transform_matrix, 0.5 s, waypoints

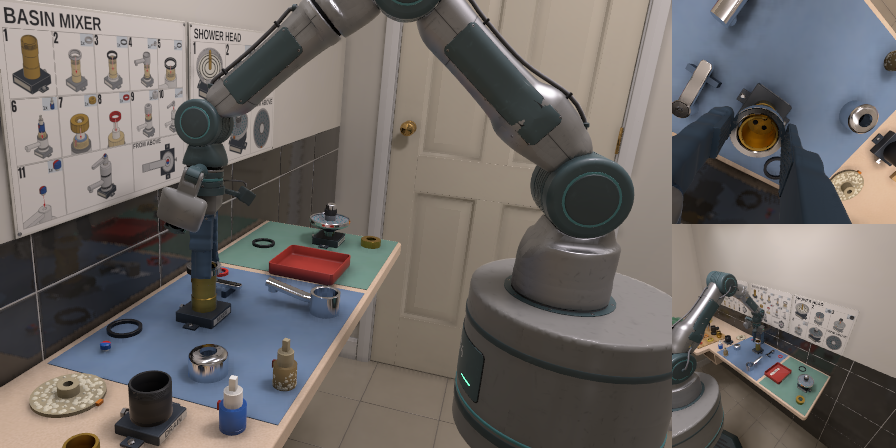R 628 -21 102, 0 10 -99, -8 99 10, 58. Base. Camera 396 845 472, 1 -95 -30, -100 -3 7
matrix: -0.997 -0.080 -0.002 0.628 -0.080 0.992 0.100 -0.021 -0.006 0.100 -0.995 0.102; gripper: 0.058
base: 0.000 0.000 0.000

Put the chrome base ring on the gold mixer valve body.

matrix: -0.997 -0.080 -0.003 0.628 -0.080 0.992 0.100 -0.021 -0.005 0.099 -0.995 0.044; gripper: 0.053
